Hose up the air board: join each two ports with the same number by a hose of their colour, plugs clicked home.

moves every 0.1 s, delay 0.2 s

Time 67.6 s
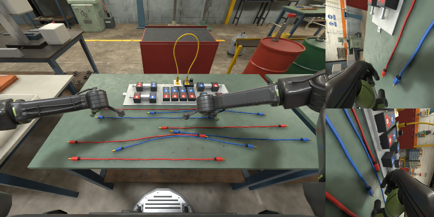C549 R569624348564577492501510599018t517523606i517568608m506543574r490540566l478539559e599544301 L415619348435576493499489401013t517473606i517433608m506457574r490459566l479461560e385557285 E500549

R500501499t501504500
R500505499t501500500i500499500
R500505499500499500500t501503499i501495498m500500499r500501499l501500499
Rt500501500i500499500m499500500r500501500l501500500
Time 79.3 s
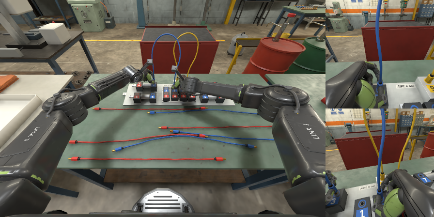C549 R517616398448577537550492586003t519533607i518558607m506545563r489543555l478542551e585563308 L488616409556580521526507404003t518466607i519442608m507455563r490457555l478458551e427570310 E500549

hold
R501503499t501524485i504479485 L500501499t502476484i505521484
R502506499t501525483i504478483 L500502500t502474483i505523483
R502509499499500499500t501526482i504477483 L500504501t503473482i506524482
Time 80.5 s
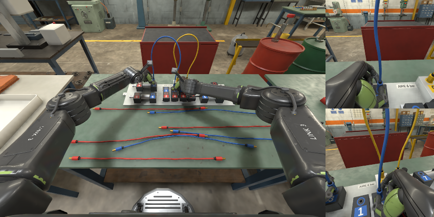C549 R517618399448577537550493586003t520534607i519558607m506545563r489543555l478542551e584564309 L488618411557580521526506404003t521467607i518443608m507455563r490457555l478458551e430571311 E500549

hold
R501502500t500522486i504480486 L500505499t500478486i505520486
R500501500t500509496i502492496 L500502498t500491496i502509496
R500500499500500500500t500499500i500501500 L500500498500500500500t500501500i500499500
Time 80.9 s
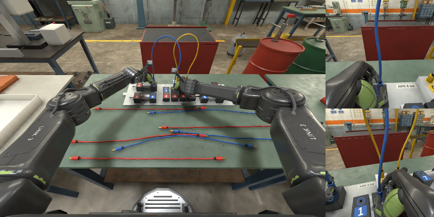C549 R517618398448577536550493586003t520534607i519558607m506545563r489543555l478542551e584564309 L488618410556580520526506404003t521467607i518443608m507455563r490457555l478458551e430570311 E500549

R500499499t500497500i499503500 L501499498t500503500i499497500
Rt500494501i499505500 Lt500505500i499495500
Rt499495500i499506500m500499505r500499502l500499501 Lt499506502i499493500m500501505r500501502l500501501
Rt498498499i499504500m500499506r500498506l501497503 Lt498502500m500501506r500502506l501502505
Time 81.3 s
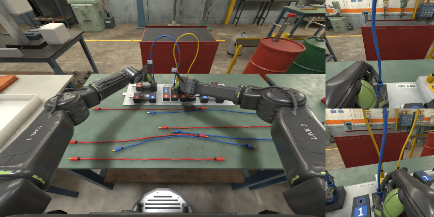C549 R517619398448577536550493586008t520530607i518561607m506545563r489543555l478542551e584564308 L488618409556580520526506404007t521470607i518440608m507455563r490457555l478458551e429570310 E500549

Rt498501499m500500506r500499504l501498506 L500497497t498499499i500498500m500500506r500502504l500501504
Rm500500506r500498506l501499503 Lt498498499m500500506r500502506l500501503
Rt499501500m500499505r500499505l500500502 Lt499499499m500501505r500501505l500500502
Rm500500502l500500502 Lr500501505
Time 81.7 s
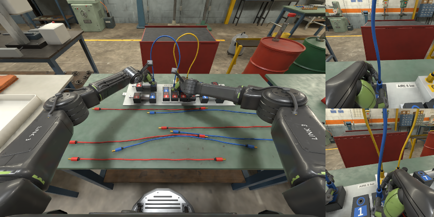C549 R517618397448577537550493586011t518529606i518565608m506544570r490541561l478540556e584564308 L488617409557580520526506404011t519471607i518435608m507456570r490459561l478460555e428570310 E500549

Rm500500502 Lm500500502r500500502l500500502
Rr500500502l501500502 Lr500500501
R499498498l501500502 Ll500500502
hold
Ll501500501
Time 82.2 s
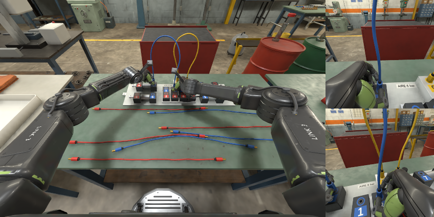C549 R517618397448577536550493586010t518529606i518565608m506544574r490541566l478539558e584564308 L488617409557580520526506404010t518471606i518435608m507456574r490460566l478460558e428570309 E500549

hold
Ll501501501
R500492499 L501494498
R499480500 L502485497
R498478499501500501500t500505500i501495500 L501482497t499495500i500505500
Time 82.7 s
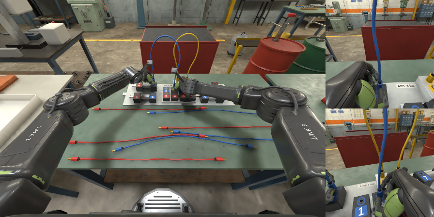C549 R517616397448577537550493586010t518529606i518565608m506544574r490541566l479539559e584563308 L488616409557580520526506404010t518471606i518435608m507456574r490460566l479461560e428570309 E500549

R499488498
Ri501495500 Lt500496500i501505500
Rt500502500
Ri500499500 Lt500499500
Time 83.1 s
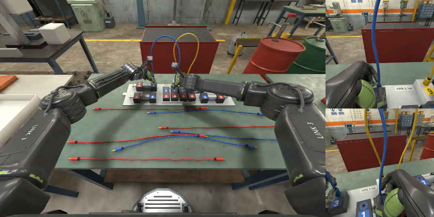C549 R517612398448577537550493586003t518534606i519560608m506544574r490541566l479539559e585560308 L488612409557580520526506404003t517466606i518440608m507456574r490460566l479461560e427568310 E500549

Rt500498500i500499500 Lt500502499i500501499
Rt500502498i500495498m500500498r500500498l500500499 Lt500498498i500505497m500500498r500500499l500500499
Rt500501499i500498499m500499500r500500499l500500501 L500498498t500500499i500502499m499500500r499500500
R500501499t501506497i501495497m500500498r500500498l501500499 L500500498t501495498i501505498m500500498r500500498l500499498
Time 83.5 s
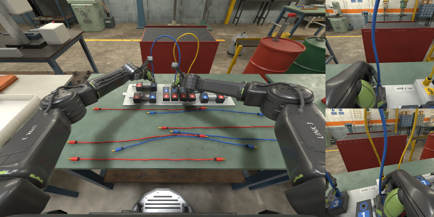C549 R517612397447577537550493586002t518534606i519558607m506544574r490541566l478539559e585560308 L488613409557580520526506404002t517466605i518442607m507456574r490460566l479461560e427568310 E500549

R499505499t500500501i500502501m500500501r500500501l501500501 L500504498t501491496i501508496m500500497r500500497l500500497
R500507498500500499500i499503502e495501502 L500507498t500500501i500497502m500500501r500500501l500500501
R500508498i499504503 L499508498500499500500t499501502i499497502r500500502
R500505500t499504501i500501501 L499509498t500498501i501502500m500500502l500500501
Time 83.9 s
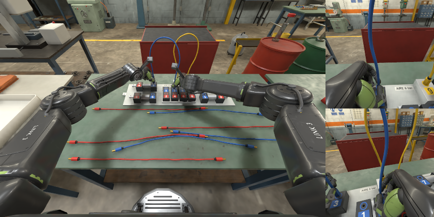C549 R516614398448577537550492586000t518536605i519558607m506544574r490541566l479539559e585561308 L489614409557580521526506404000t518463604i519444607m506456572r490460564l479461557e427569310 E500549

R500508500 L499511499t500494498i501508497m500500497r500499498l500499498
R500512500499501499500 L499515499499500501500t501490496i502511495r500500497l501500497
R500516500t499500499i501495498m500500499r500500499l500500499 L499519499498500502500m500500497r500500497l501499497
R501519501498500499500t499504497i501491496m500500497r500500497l500500497 L499523499m500500497r500500497
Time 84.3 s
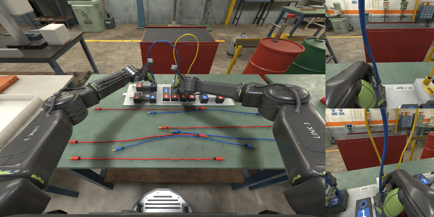C549 R516614399448577538550492586000t519539605i519560608m506544574r490541566l479539560e584562310 L489615410557579522526508404000t519462604i519444606m506456571r490460564l479460557e428570311 E500549

R501521501t499508495i501488494 L498525500m500500497r500500497l500500498
R501522500m500500497r500500497l501500497 L498526500m500500497r500500497l500500498
R501522500i502490496m500500497r500500497
R501521500497501499500t499509497m500500497l501501498 Lm500500497r500499497l500499498
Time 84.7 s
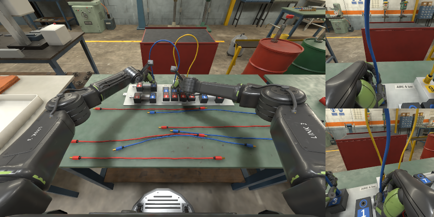C549 R516615400448577538550491586000t520538603i519558605m507544571r490540563l479539557e583563311 L489616411557579522526508404000t520461603i521444606m506456567r490460560l479460554e430571312 E500549

Rm500500497r500500497l500500498
hold
Rm500500497r500501497l500500498 Lm500499498r500499499l500499498
hold
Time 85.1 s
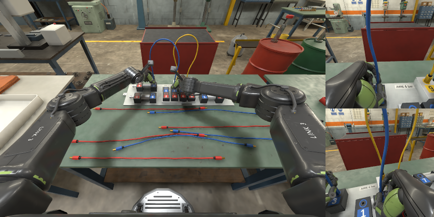C549 R516615400449577538550491586000t520538603i520558605m507544567r490540560l479540554e583563311 L489616411557579522526508404000t520461603i521443606m506456564r490459557l478459552e430571312 E500549

Rm500500497r500501498l500501498
R501515501 L497516500r499499499
R501509501498500500500i501490497m500501499r500501499 L497510500t499493498
R501503501499500501500t498505499i500494498m500500502r500500501l501500501 L497503501499500500500t498497499i499507497m500500502r500500501l500501501
R502497501500500501500t497497502i499502501m500500506r500500504l501498503 L497498501t498504502i498500500m500501507r500501504l501502505
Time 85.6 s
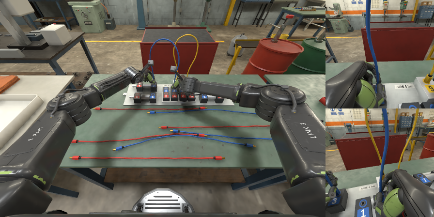C549 R516615399449577537550492586000t520538604i520557606m507544564r490542557l478541552e583562310 L489616410556580521526507404000t520461603i521444606m506455563r490458556l478458551e429571312 E500549

R505494498t497491503i498509501m500499509r500499508l500499505 L494494499500499499500t498510503i498491501m500500508r500500506l500501506
R509490494t498490504i499510502m500498505r500499506l500499504 L489490495t498510503i498489501m500500506r500501504l501501507e486494498
R514483488t498491503i499507501m500499504r500499505 L483483491t498510503i498491501m500499503r500500502e478490496
R518477482t499496500m500501503r500500502l500500502 L479477486t499503500m500501503r500500502l501501503
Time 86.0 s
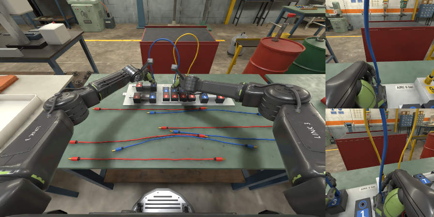C549 R518613397448577537550493586009t518530607i518565607m507543572r490541564l478539556e587560307 L486614408557580521527506404009t518470606i518437607m506456571r490459562l478460557e425569309 E500549

R522474475t500500498 L475473479i500499500r500500502
R523473470l500500502 L473472473r500500502
R521477465i500499500 L475477465i500501500r500500502
R518482462l501500501 L480483457
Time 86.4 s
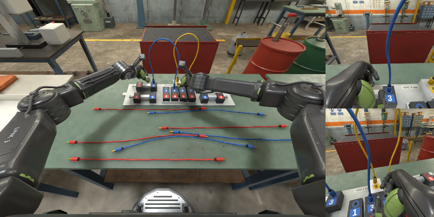C549 R526604389448577538551492586014t517527607i517567608m507544574r490540566l478539558e600554301 L477605402557580522527507404013t517473607i517433608m506457574r490459564l479461560e410564304 E500549

R511490463e522493482 L491490451r500501501e465494476
R504497465e515497487 L500497447
R500501467e511501490 L504501446499501501500
R499502469499499498500e508500492 L503503447499501502500
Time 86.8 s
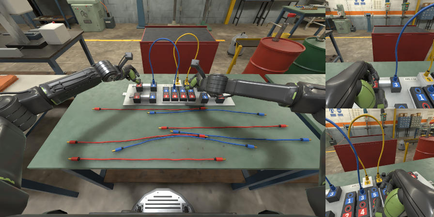C549 R533598373448577538550492586013t517527606i517566608m507544575r490540566l479539559e610551293 L471598384557580522527507404013t517473606i517433608m506457574r490459566l479461560e394562293 E500549

R499504469497498494500e505496495 L494505449498502506500
R500505471495496490500 L483506454497503510500
R501506477494495486500 L474506466496503513500
R501507483494494484500 L468508477495503516500
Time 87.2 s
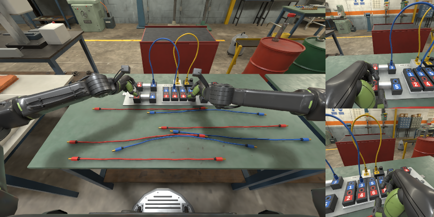C549 R533600358454582533547491588013t517527606i517566608m507544575r490540566l479539559e613551290 L467601359550585519524508403013t517473606i517434608m506457574r490460566l479461560e384562284 E500549

R501507487493494483500 L465507486495504517500
R502507489493494483500 L465508489495504517500
R502507490493494483500 L464507490495504517500
R502506490493494483500 L465507490496504517500
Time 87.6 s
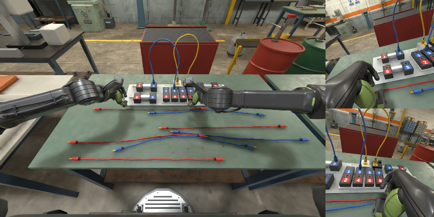C549 R535605352474594521537489592013t517527606i517566608m507544575r490540566l479539559e610546293 L452605351528595511518506402013t517473606i517434608m506457574r490460566l479461560e379558277 E500549

R502506489493494483500 L465507490496503517500
R502507489494494484500 L465507489496503517500
R502508489494494484500 L465507490496503517500
R502508489493495483500e481491512 L465508490496503517500
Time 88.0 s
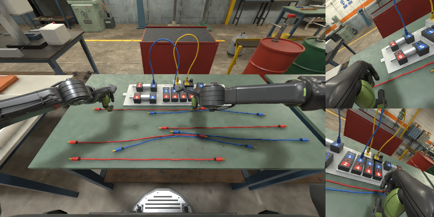C549 R536608348494599511527491596013t517527606i517566608m507544575r490540566l479539559e604543298 L437608348507600505512504401013t517473606i517434608m506457574r490460566l479461560e376556271 E500549

R502508489493495483500e479490512 L465508490496503517500
R502508489494494484500 L465507490496503517500e495495491
R502507489494494484500 L465507489496503517500e496495491
R503508489493494483500 L466507489496503517500
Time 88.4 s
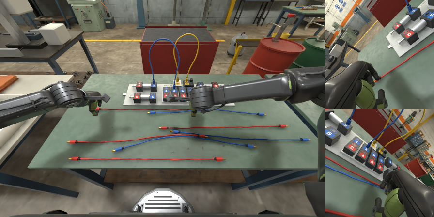C549 R538611342522598501515495599013t517527606i517566608m507544575r490540566l479539559e595538303 L418612343479598499506500400013t517473606i517434608m506457574r490460566l479461560e374554267 E500549

R503509489493494483500 L466509489496503517500
R502509489494494484500 L465509490496503517500
R502509489494494484500 L465509489496504517500
R503509489494495484500 L467508489496503516500
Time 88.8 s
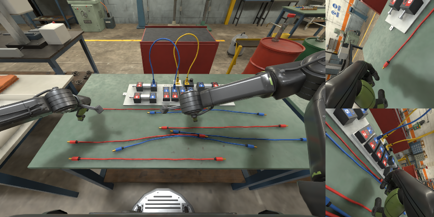C549 R540615338546589495506502600013t517527606i517566608m507544575r490540566l479539559e586538307 L402616338454589495501495400013t517473606i517434608m506457574r490460566l479461560e372555262 E500549

R502507490495496486500 L472506491497502514500
R502505493496497490500 L480505493497502511500
R502503496497498495500 L490502496
hold
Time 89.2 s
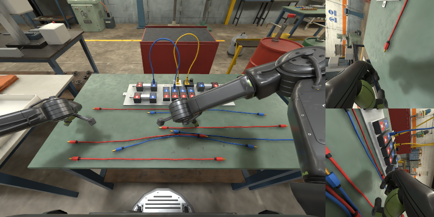C549 R541618334563577492500510600013t517527606i517566608m507544575r490540566l479539559e577539310 L389619335437577493499490401013t517473606i517434608m506457574r490460566l479461560e371556258 E500549

hold
hold
hold
hold
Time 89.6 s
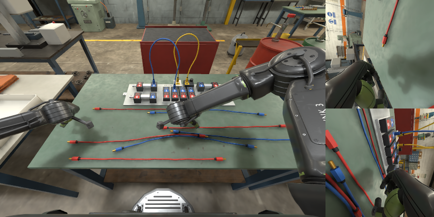C549 R542619334564576492500511599013t517527606i517566608m507544575r490540566l479539559e577539311 L388619334436577493499489401013t517473606i517434608m506457574r490460566l479461560e371556258 E500549

L502498500
hold
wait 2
B497498500
B487494500
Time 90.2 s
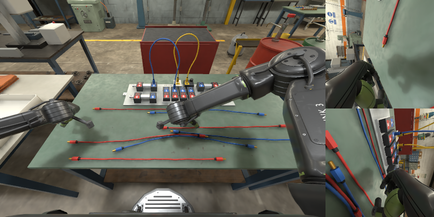C549 R542619334564576492500511599013t517527606i517566608m507544575r490540566l479539559e577539311 L388619335436577493499489401013t517473606i517434608m506457574r490460566l479461560e371556258 E500549

R502499498 B474487501
L503496495501500501500 B462481501
B454477501
B449474501
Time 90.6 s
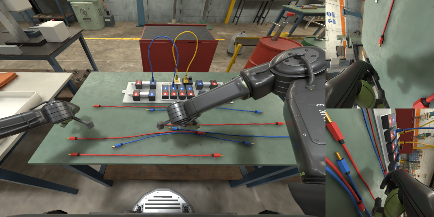C549 R542619332564576491500511599013t517527606i517566608m507544575r490540566l479539559e578538308 L389619333436576493499489401013t517473606i517434608m506457574r490460566l479461560e372556255 E500549

B448474501
B453476501
B460480501
B471486501
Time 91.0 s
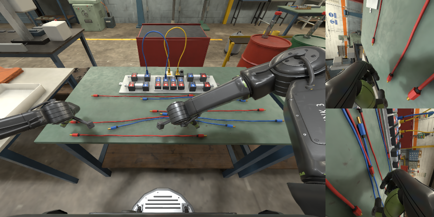C549 R541618334564576492500511599013t517527606i517566608m507544575r490540566l479539559e576539312 L388619335436576493499490401013t517473606i517434608m506457574r490460566l479461560e370556259 E500549

B484492501
hold
hold
hold
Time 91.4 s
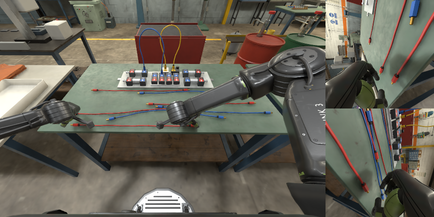C549 R541618335564576492500511599013t517527606i517566608m507544575r490540566l479539559e576539312 L388619336436576493499490401013t517473606i517434608m506457574r490460566l479461560e370556260 E500549

R501499499
hold
hold
hold
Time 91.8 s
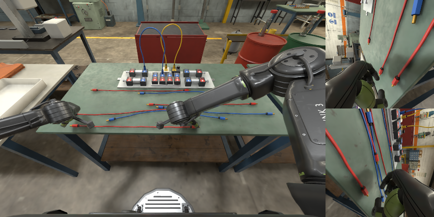C549 R542619334564576492500511599013t517527606i517566608m507544575r490540566l479539559e577539310 L388619335436576493499490401013t517473606i517434608m506457574r490460566l479461560e371556258 E500549

hold
hold
hold
R500515499 L504514499
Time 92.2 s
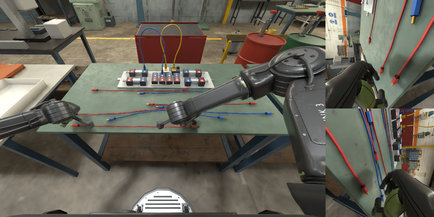C549 R542619334564576492500511599013t517527606i517566608m507544575r490540566l479539559e577539310 L388619335436576493499490401013t517473606i517434608m506457574r490460566l479461560e371556258 E500549

R499529498501501500500 L507528499500499500500
R499526499 L506527500
R499516500 L503516500
R499511499500500501500 L501510498
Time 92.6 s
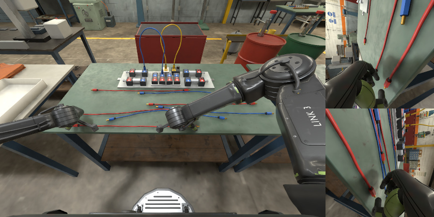C549 R541627334564576491501510599013t517527606i517566608m507544575r490540566l479539559e574545312 L390628335436576492500489401013t517473606i517434608m506457574r490460566l479461560e372559262 E500549

R500508498 L501507498
R501504499 L501503499
hold
hold
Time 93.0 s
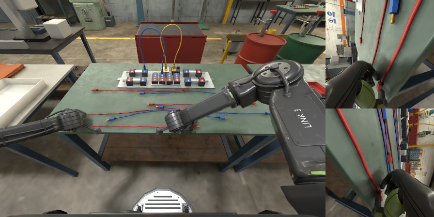C549 R541631334564576492501510599013t517527606i517566607m507544575r490540566l479539559e573547313 L390632335436576492500490401013t517473606i517434607m506457574r490460566l479461560e373560263 E500549

Rt500505501i500496501 Lt501495500i501504501
L501501499
R501501498t500504500i500495500 Li500505500
Ri500495500 Lt500498500i500505500
Rt500502499i500495500 Lt500498500i501505500
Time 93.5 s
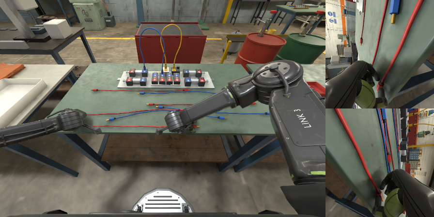C549 R540631334564577492501510600007t517532607i518563608m507544575r490540566l479539559e573547313 L390632335436576493500490400007t518469606i518437608m506457574r490460566l479461560e373560263 E500549

Rt500502500i500495500 Lt500503500i501505500
Rt500500499i500498499 Lt500502500i500501500
Rt501507496i501492496m500500497r500500498l500500498 Lt501495497i501505497m500500499r500500499l500500499
Rt502513492i503487492r500500497 Lt501487494i502510494m500500497r500500497l500500497
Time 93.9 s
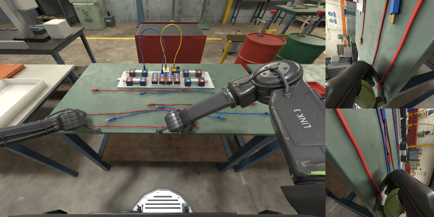C549 R540631334564577492501510600004t517532607i518559608m507544575r490540566l479539559e573547313 L390632335436576493500490400006t517470607i518441608m506457574r490460566l479461560e373560263 E500549

Rt502516492i503486492m500500497l501500497 Lt502483491i503515491l501500497
Rt502517491i502485491m500500497r500500497 Lt502484492m500500497r500500497
Ri501485492m500500497r500500497l501501498 Lt502484492i503515492m500500497r500500497l501499497
R502502498m500500497r500500497l500500498 Lm500500497
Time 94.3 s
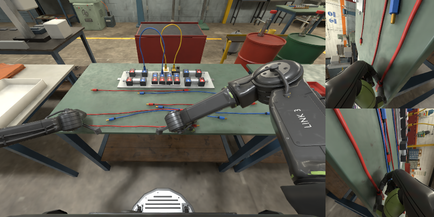C549 R540631334564577492501510600003t518533606i519558607m507544571r490540563l479539557e573547313 L389632335436576493500490400003t518467606i519442607m506457571r490460563l479461557e373560263 E500549

Rm500500497r500500497l500500498 L501502498t501484491m500500497r500500497l500500498
Lm500500497r500499497l500500498
Rm500500497r500501497l500501498
Lm500500497r500499498l500499498
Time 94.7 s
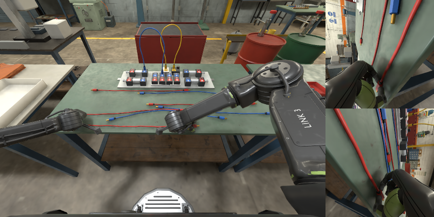C549 R540631334564577492501509600003t518533607i520558607m507544567r491540559l479539554e573547313 L390632336436576493500490400002t518467607i518442607m507457566r490459559l479460554e373560263 E500549

R501502498t502519488i502483490m500500497l500501498 L501500498t502481488i504517489m500499498
R501496498500500501500t503522486i503481488m500501498r499501498 L503494499500500499500t502479487i504519488m500499498r499499498
R501489499501500502500t503523485i503480488l500501499 L505487500501500498500t502478486i505521487l500499499
R502479502501501505500t503522486i503481488m500501499r499501499 L510476501502500495500t501479487i504519488m500499499r500499499
R503473503501501509500t502518489i503485491m500501499r500501499l500501499 L514471502502499491500t501483490i503515491m500499498r500499499l500499499
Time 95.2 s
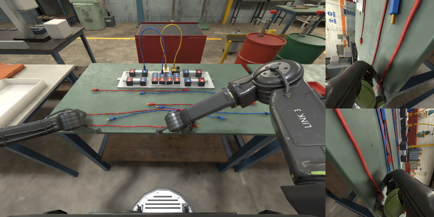C549 R541629334563578493501509600003t518533607i519558608m507545563r490542556l479541551e574546312 L391630335437578493500491400003t518467607i518442608m507456563r490458556l478459552e373559262 E500549

R505473504501501513500t502513492i502489494m500501498 L517471503500498487500t500487492i502511493r500499499l500499498
R506476505499502516500t502512493i502490494m500500499r500501499 L520474505499498484500t501489493i502510494r500499499l500499499
R506479506498502517500 L520478506498498483500t500489493
R507481506498502517500m500500501 L519481505498498483500m500500501
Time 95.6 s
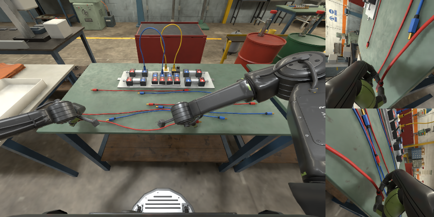C549 R541619336547588491501509600003t518534607i520558608m507546561r490543555l478542550e587539307 L398619337453588492500491400003t518467607i518442608m507455562r490457555l478458550e371556260 E500549

R507482505498502517500 L519482505498498483500
R507483505499502517500 L519482505498498483500e500493502
R506484505499503517500 L522483505499497483500e500493504
R506484506499504517500 L525483505500496483500
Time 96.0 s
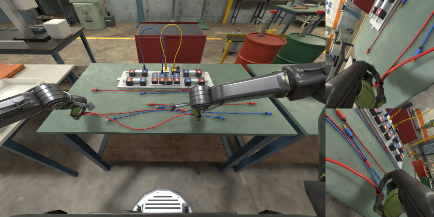C549 R543612339523597488501512599003t518534607i521558608m507546562r490543555l478542550e602537298 L407612340477597488500488401003t517467607i520442608m507455562r490457555l478457550e371554260 E500549

R506484507500505517500 L528484506500495483500
R506484508501506517500 L530484507500494484500
R505486508501507516500 L533486508501492484500
R505487507502508515500 L534487507502491484500
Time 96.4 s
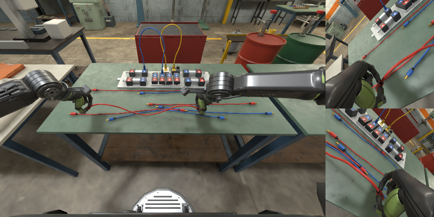C549 R544606342500599487505513599003t518534607i521558608m507546562r490543555l478542550e612538290 L418606342500599487504487401003t517467607i520442608m507455562r490457555l478457550e372552263 E500549

R504488507503509515500 L534487507503491485500
R503489507503510514500 L534487506503491486500
R502489507504511513500 L533489506504490487500
R502491506506511512500 L531491506506489488500t502489494
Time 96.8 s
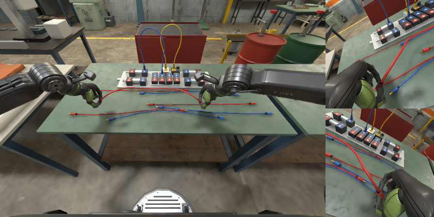C549 R544600346476597491514512598003t518534607i521558608m507546562r490543555l478542550e618541283 L433600346524597492514488402003t517467607i520442608m507455562r490457555l478457550e374553268 E500549

R500492505507511510500 L529492505508488490500e506499511
R500493505508512509500 L528493504508487491500
R500494504509513508500 L527493505509487491500
R500495504509513508500 L526494504508487492500
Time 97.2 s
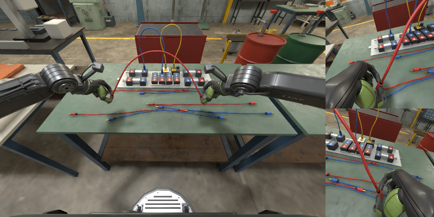C549 R544596350458590508531506595003t518534607i521558608m507546562r490543555l478542550e621544280 L449596350542591508531494405003t518467607i520442608m507455562r490457555l478457550e377553273 E500549

R499495503507511506500 L521495503507489493500
R499496502505508505500 L516496502506492495500
R499497501503504503500 L508497501
Rt503512494 L502498500501499499500
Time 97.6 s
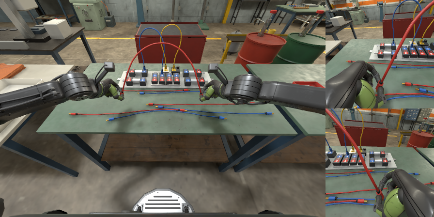C549 R543594352453585523545501589003t518534607i521558608m507546562r490543555l478542550e621547280 L458594352548585523545499411003t518467607i520442608m507455562r490457555l478457550e380556279 E500549

hold
L500499498
hold
L500499499
